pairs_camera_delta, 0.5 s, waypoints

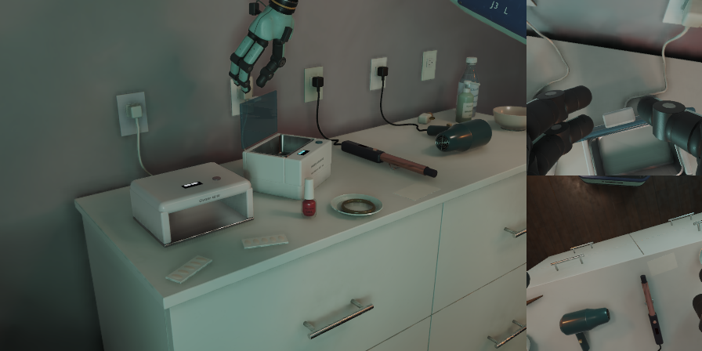R 543 -343 981, 3 94 35, -97 11 -23, 152, tips 0 -92 177, 15 90 178, -15 90 178. L -25 -222 1199, -35 77 53, 65 -20 73, 42, tips 0 33 176, 15 -30 177, -15 -32 178. Camera 457, -3 -94 -35

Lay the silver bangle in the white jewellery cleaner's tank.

R: position x=+0 y=+0 z=+0 | L: position x=+57 y=+0 z=-44 rotation rx=-8.5 ry=+1.0 rz=-7.6 grip=+2 thumb thumb_x=+0 thumb_y=+1 thumb_z=+0 index index_x=+0 index_y=-3 index_z=+1 middle middle_x=+0 middle_y=+0 middle_z=+0
